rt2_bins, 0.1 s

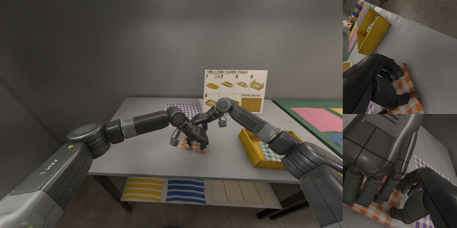R 568 -125 867, 0 1 -100, 21 98 1, 38, tips 15 20 124, 21 73 126, 4 73 126, -12 74 121, -27 75 109. L 481 -108 866, 20 -4 -98, 22 98 0, 37, tips 15 -21 124, 21 -73 125, 4 -73 125, -12 -73 122, -28 -75 109. Base. Head 2 34. Camera 120 2 1355, 78 3 -62, 4 -100 0

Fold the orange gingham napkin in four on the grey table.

0 128 128 127 128 128 128 153 128 128 128 128 128 128 128 128 128 128 128 128 128 128 128 128 128 127 128 128 128 154 128 128 128 128 128 128 128 128 128 128 128 128 128 128 128 128 128 128 128 128
